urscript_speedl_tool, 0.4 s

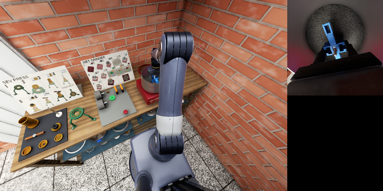R 91 575 583, 1 100 -2, 90 0 44, 59. Base. Camera 757, 0 81 58, 100 0 0

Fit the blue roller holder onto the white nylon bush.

speedl(in_tool([0.000, 0.000, 0.000, 0.00, 0.00, 0.00]), a=5)
rq_move(87)
set_base([0.000, 0.000, 0.000])
